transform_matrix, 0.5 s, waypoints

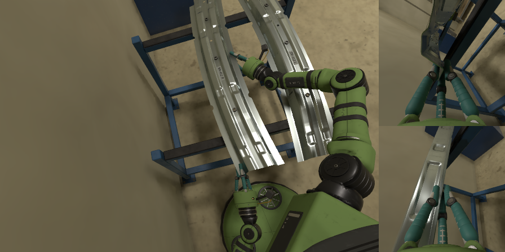R 579 -572 815, 96 -23 -15, -27 -80 -53, 12. L 309 -144 823, 61 -79 -2, -66 -49 -57, 11. Camera 286 -8 1731, 29 -19 -94, -84 -53 -16
right matrix: -0.005 -0.273 0.962 0.579 -0.547 -0.805 -0.231 -0.572 0.837 -0.527 -0.145 0.815; gripper: 0.012
left matrix: -0.438 -0.663 0.607 0.309 -0.358 -0.491 -0.794 -0.144 0.825 -0.565 -0.023 0.823; gripper: 0.011

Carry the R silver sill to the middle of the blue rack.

right matrix: 0.108 -0.343 0.933 0.566 -0.549 -0.803 -0.232 -0.583 0.829 -0.487 -0.275 0.787; gripper: 0.027
left matrix: -0.464 -0.661 0.590 0.296 -0.358 -0.469 -0.807 -0.156 0.810 -0.586 -0.019 0.787; gripper: 0.000
